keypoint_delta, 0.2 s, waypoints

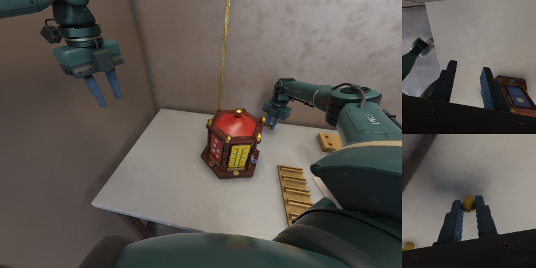R 346 490 595, 0 100 0, 65 -1 -76, 19. L -231 197 350, -1 100 -1, 50 1 86, 34. Base. Head -28 43. Camera 528, 0 68 74, 100 0 0

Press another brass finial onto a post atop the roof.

R491459496511500486489500514 L500500500 B500500500 E500500
